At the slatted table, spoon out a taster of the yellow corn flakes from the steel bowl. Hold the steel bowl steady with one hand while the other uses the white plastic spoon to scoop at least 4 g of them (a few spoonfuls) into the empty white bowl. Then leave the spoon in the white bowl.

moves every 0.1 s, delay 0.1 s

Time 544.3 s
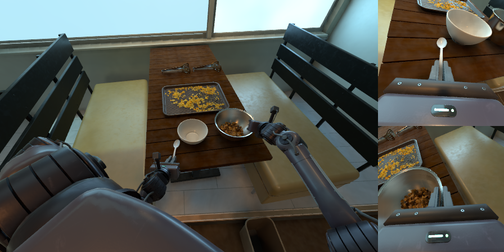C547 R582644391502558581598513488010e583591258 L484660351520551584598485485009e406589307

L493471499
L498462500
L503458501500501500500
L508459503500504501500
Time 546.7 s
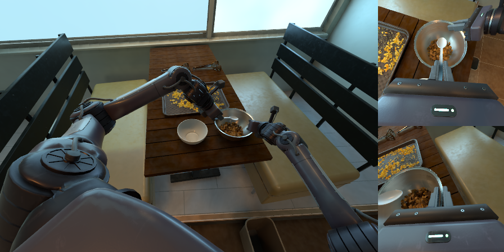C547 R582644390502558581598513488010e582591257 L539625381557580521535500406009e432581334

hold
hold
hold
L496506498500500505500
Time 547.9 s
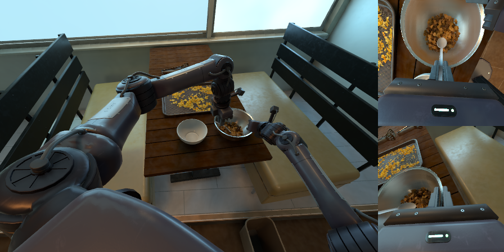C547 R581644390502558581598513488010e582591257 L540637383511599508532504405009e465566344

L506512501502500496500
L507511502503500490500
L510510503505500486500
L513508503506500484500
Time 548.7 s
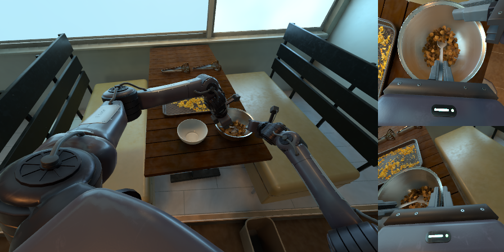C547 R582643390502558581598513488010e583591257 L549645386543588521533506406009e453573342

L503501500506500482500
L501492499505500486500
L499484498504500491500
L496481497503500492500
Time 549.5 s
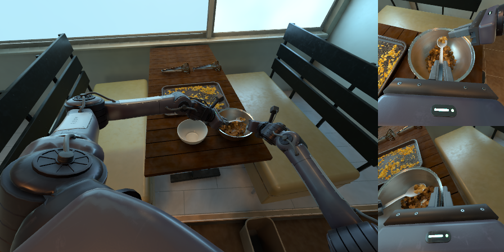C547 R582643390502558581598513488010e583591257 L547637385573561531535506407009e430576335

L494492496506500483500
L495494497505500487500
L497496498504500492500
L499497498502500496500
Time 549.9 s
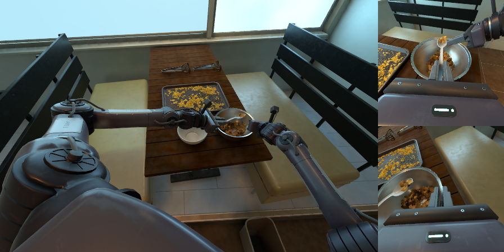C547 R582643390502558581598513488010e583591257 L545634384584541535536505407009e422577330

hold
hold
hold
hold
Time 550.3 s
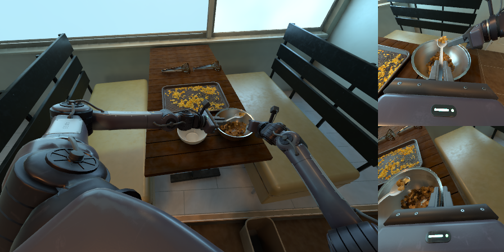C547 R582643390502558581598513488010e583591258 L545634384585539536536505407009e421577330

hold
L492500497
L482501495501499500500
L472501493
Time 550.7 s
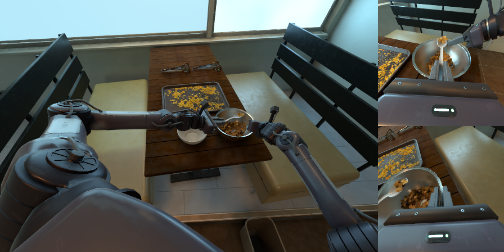C547 R582644390502558581598513488010e583591257 L542634384585539536537506407009e420577329

L465501493501500500500
L462502492502500501500
L462502491502499501500
L462502492
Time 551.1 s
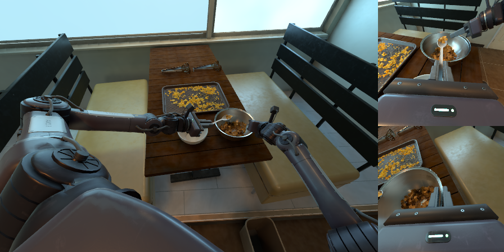C547 R582643391502558581598513488010e583591258 L527635381584539538538508408009e411570325

L461503492502499500500
L461503492
L461502492502499501500
L461502492
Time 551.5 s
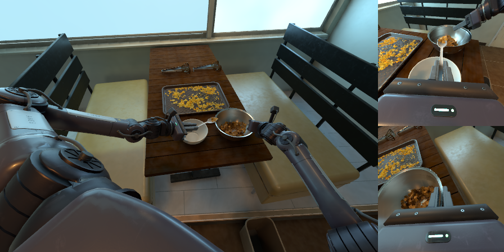C547 R582643391502558581598513488010e583591258 L509636378583539540539510408009e404560320

L461502492501499500500
L462502491498498500500
L465503490494496499500
L479502489484491497500
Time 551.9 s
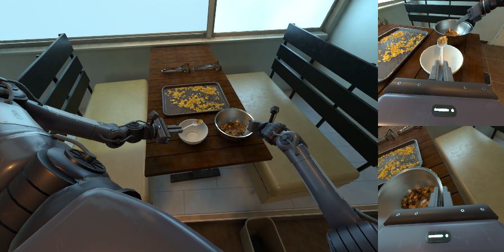C547 R583643391502558581598513488010e583591258 L492638375582540541541509409009e400550316

L493501489473486496500
L503501489465483494500
L507500488460481493500
L508499488459479491500
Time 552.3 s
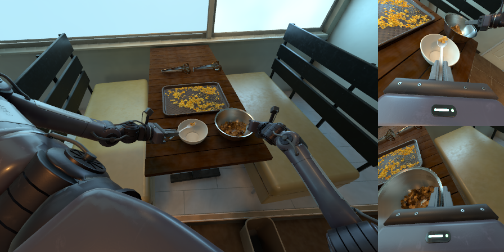C547 R583643391502558581598513488010e583591258 L489639370577552539559467426009e399543314

L509498490459476490500
L510497492462475490500
L510496494466476490500
L510496496471478491500
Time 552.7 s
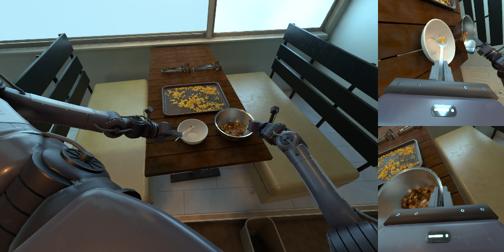C547 R583643391502558581598513488010e583591258 L493638367572562531568429483009e399542313

L509496498477481493500
L507497498483485494500
L505498497487489495500
L503498497491493497500
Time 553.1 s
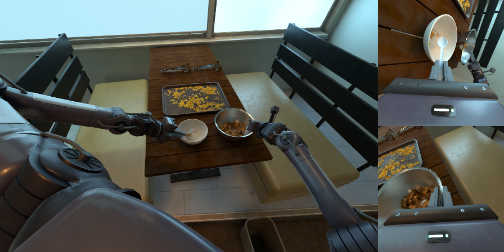C547 R582643391502558581598513488010e583591258 L497637366571564530559423525009e399543313

L502498498495496498500
L501499499498498499500
hold
L499498499504503502500
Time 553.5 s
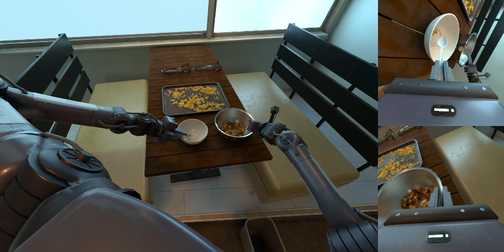C547 R582643391502558581598513488010e583591258 L497637366571564529555424534009e399543313

L497497498508507504500
L495495498515514506500
L494492500521520509500
L500486504525527514500
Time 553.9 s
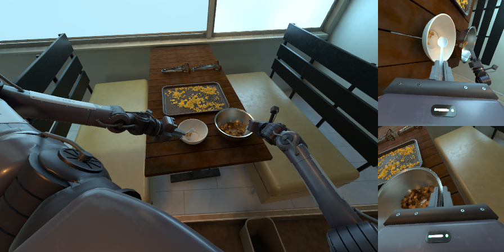C547 R582643391502558581598513488010e583591258 L496636366571564529564424511009e398542313

L509480508527533519500
L521476514527536523500
L531476519525536525500
L540480521523534524500e533562539
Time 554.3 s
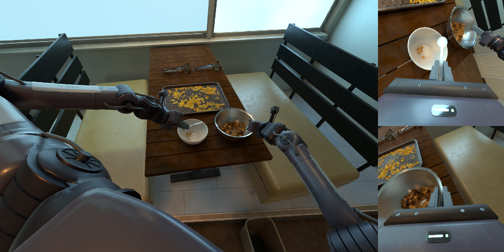C547 R583643391502558581598513488010e583591258 L502627371563574522572454448009e400543315

L545487521522532523500e552562545
L547496518519529520500e563546543
L546506515516524518500
L542514513512518516500
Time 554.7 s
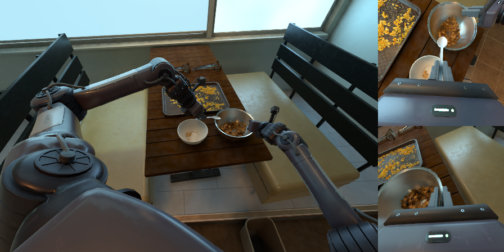C547 R582644390502558581598513488010e583591257 L521623380547585521547496412009e419567331

L535519511506513516500
L524520510498508519500e568494520
L514517509493503523500e573477517
L509512508494500521500e570475510
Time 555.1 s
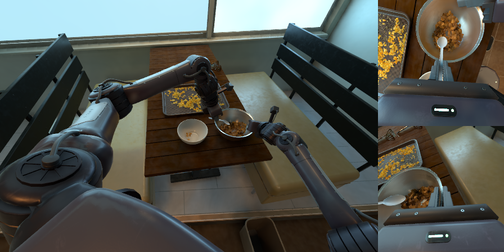C547 R582644390502558581598513488010e583591257 L535632386526595517528509405009e447571342

L507511505495500516500e557481501
L506512503496500511500e549485497
L506512502498499507500e538491494
L509511502502499498500e513500498
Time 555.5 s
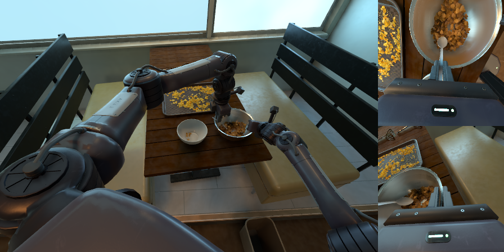C547 R582644390502558581598513488010e582591257 L538637389504599510526508404009e471561344

L512511501504500490500e487507501
L512511500505500485500e473513502
L514509499507500483500
L513505499507500482500
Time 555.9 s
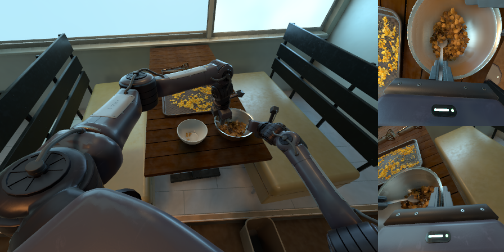C547 R582644390502558581598513488010e582591257 L544642390519597516528510405009e468564344

L511501500507500482500
L507497503507500483500
L503494503507500483500
L498489500506500484500
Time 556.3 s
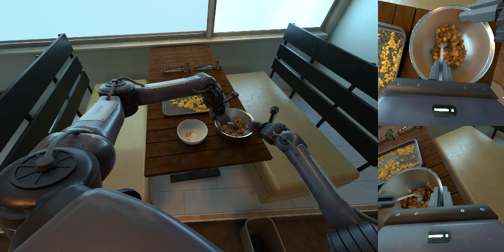C547 R582644390502558581598513488010e583591257 L548643391543586526531513406009e452569343

L494485497506500484500
L493487495507500483500
L493491493507500483500
L494493493507500483500
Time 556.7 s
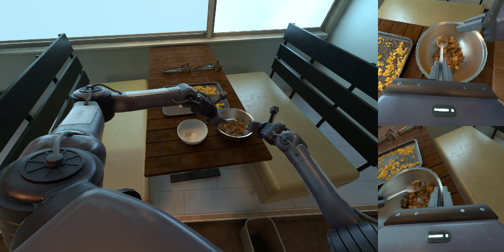C547 R582644390502558581598513488010e583591257 L545638390563570534535514407009e435571339

L495494494507501482500
L495495495507501482500
L496495495507500483500
L497496496505500487500
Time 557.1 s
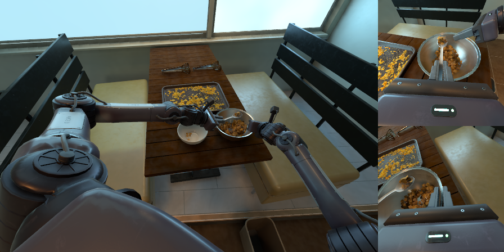C547 R582644390502558581598513488010e583591257 L543636388579547539537514408009e424573333

L498497497503500492500
L499498498502499496500
hold
L501499499500500500500
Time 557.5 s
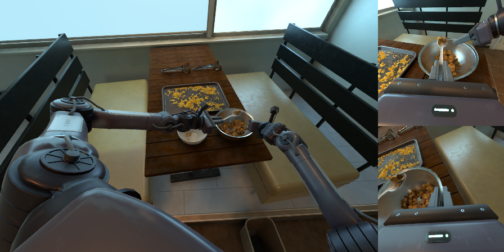C547 R582644390502558581598513488010e583591257 L542635388583537542540513409009e422575331

hold
hold
L500499498
L499499498
L492499496
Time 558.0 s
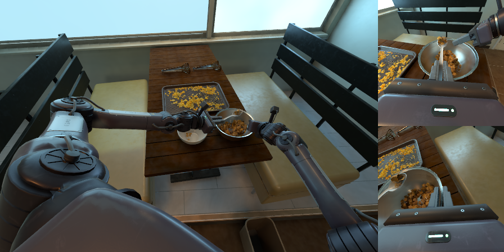C547 R582644390502558581598513488010e583591258 L542635388583537541539513409009e422575331

L483500494500500501500
L473501492
L467501491501499501500
L463502490501499501500
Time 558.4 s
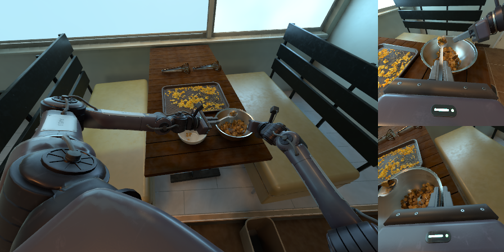C547 R582644390502558581598513488010e583591258 L535635386583538541539513409009e417572329

L462502489500499501500
L463501489500500501500
L463502490501500502500
L462502490
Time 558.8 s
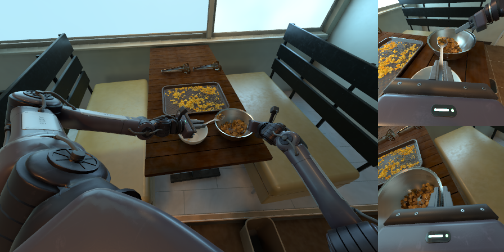C547 R582644391502558581598513488010e583591258 L518636382582539543540515410009e408564323

L462502489500499501500
L462502489500499501500
L463502489499499501500
L465502489496497500500
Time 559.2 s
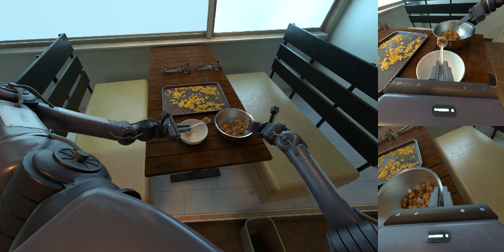C547 R582644391502558581598513488010e583591258 L501638377580541544541516410009e401554318

L469502487490494499500
L483502488480490496500
L497502489471487493500
L505502488465484491500
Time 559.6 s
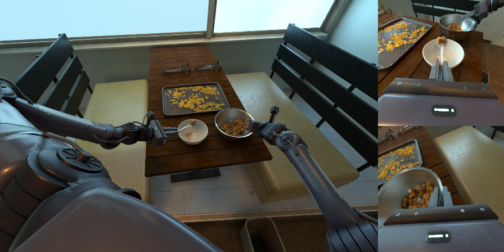C547 R583644391502558581598513488010e583591258 L489639373577546544550499413009e399546314

L507501487461481490500
L508500488459478489500
L509498490460476489500
L510497493464476489500
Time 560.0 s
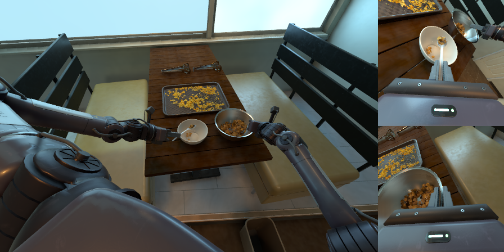C547 R583644391502558581598513488010e583591258 L491640368574558535566447447009e398544312

L511496495468476490500
L510496496472479491500
L508496497477482493500
L507497497483485494500
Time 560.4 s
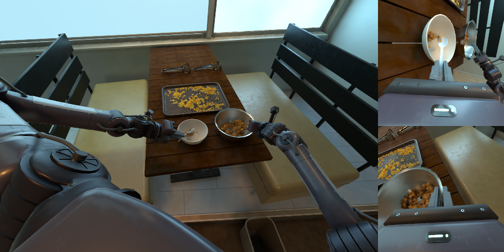C547 R582644391502558581598513488010e583591258 L496639366572563530565424504009e398545313

L506498497487489496500
L504498498492493497500
L502498499496496498500
L501499498498498499500
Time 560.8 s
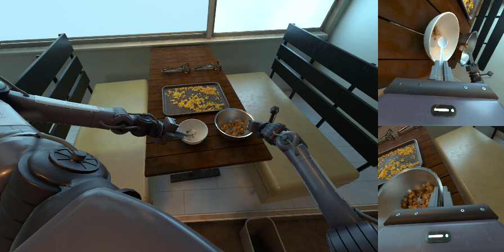C547 R582644391502558581598513488010e583591258 L498638365571564529556424531009e398545313

L500499498500500500500
L499498499503503502500
L497497499508507503500
L495496498514513506500
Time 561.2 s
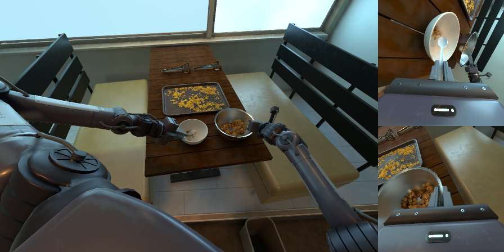C547 R582644391502558581598513488010e583591258 L498638365571565529557424531009e398545313

L494494498520519509500
L499487502524526514500
L506481505526532518500
L518477509525536522500
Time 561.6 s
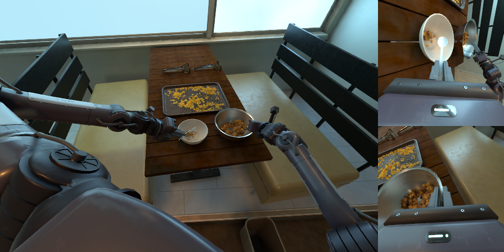C547 R583644391502558581598513488010e583591258 L496634366570566527570430491009e398543312

L528476512523536525500
L537478513521535526500
L544483513521533525500e551550548
L547490512519530522500e564539547
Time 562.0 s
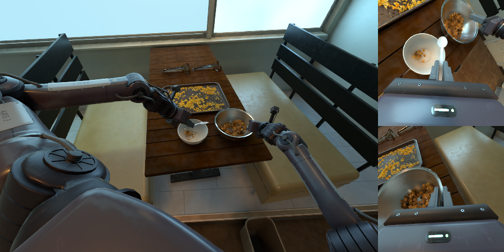C547 R583644391502558581598513488010e583591258 L508625371556581519567470432009e405555322

L548497510517527520500e570525541
L546507507513522517500
L542515504510516514500
L534519499503511517500e566499518
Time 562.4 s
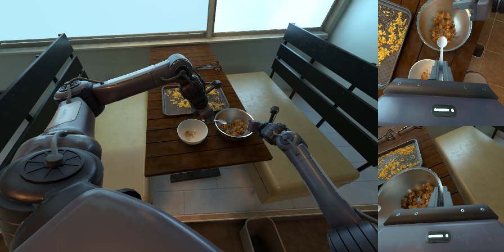C547 R582644390502558581598513488010e583591257 L528624376538590521536506407009e432567339

L526518496497507522500e578483516
L519515496495503523500e576472509
L513514497494500520500e570468501
L508512500496499514500e555478495
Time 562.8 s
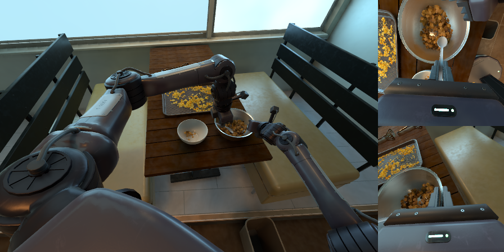C547 R582644390502558581598513488010e583591257 L541632376511598516521513403009e463562345

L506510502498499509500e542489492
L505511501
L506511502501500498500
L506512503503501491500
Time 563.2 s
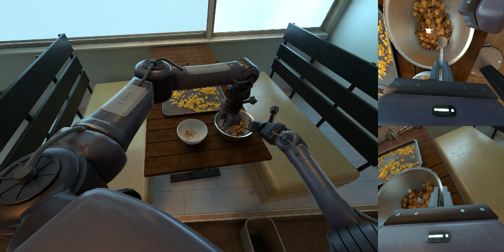C547 R582643390502558581598513488010e582591257 L544637377496599511520512403009e480555343

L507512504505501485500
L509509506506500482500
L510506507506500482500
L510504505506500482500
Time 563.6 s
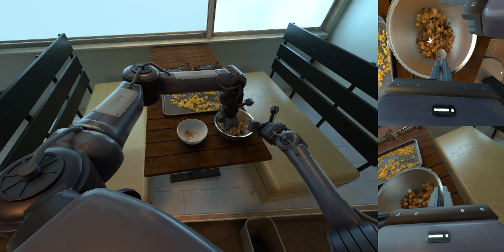C547 R582643390502558581598513488010e583591257 L548642380515597518522514403007e469559344

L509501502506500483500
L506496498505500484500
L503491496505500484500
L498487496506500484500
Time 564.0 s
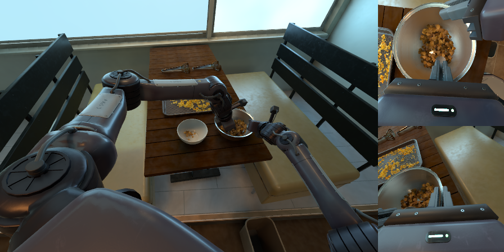C547 R582643390502558581598513488010e583591257 L551643381539589526526516405007e454564344

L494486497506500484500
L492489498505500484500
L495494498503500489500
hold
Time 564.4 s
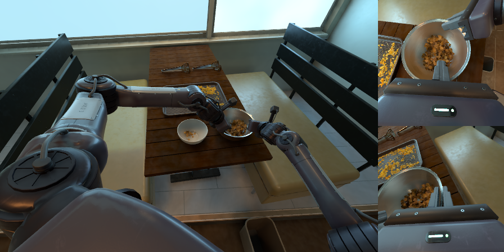C547 R582643390502558581598513488010e583591257 L550638381559574533530518406000e437565341

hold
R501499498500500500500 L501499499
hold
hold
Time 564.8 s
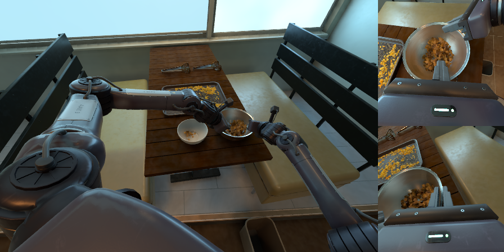C547 R582643390502559581598514488010e583591257 L549638381561572533531517406000e435566340

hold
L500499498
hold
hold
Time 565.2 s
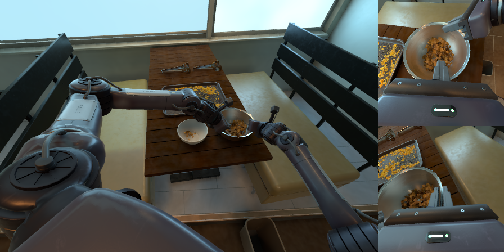C547 R582643390502558581598513488009e583591257 L549637381561572533531517406000e436566340

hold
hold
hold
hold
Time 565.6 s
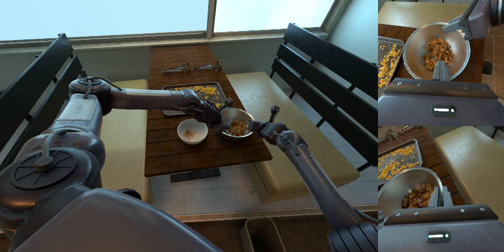C547 R582643390502558581598514488009e583591257 L549637380561572533531517406000e436566340

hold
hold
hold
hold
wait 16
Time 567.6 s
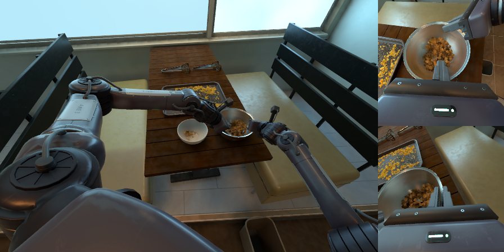C547 R582643390502558581598513488009e583591257 L549637381561572533531517406000e436566340

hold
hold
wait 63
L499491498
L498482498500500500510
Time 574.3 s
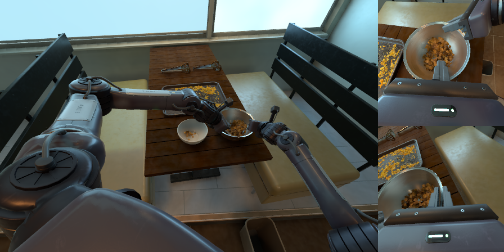C547 R582643390502558581598514488009e583591257 L549637381561572533531517406000e436566340

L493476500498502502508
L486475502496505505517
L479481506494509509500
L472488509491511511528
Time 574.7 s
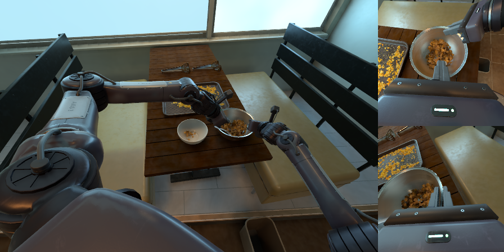C547 R582643390502558581598513488009e583591257 L546628381560575529527515405000e433561340

L470490510490512512500
L471491509490512512520
L477493506492509510500
L485495503495506507500
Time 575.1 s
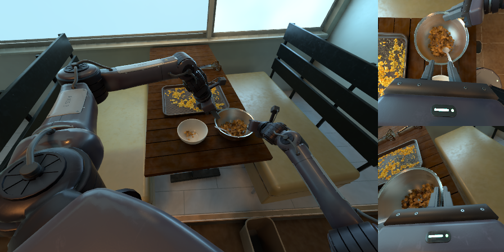C547 R582643390502558581598513488009e583591257 L533624386549587508508505400033e435556341

L493497500
hold
hold
hold
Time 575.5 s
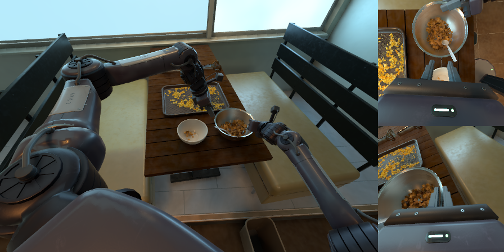C547 R582643390502558581598514488009e583591257 L529623387544590501502500400033e438554342

L500499499
hold
hold
L500499498
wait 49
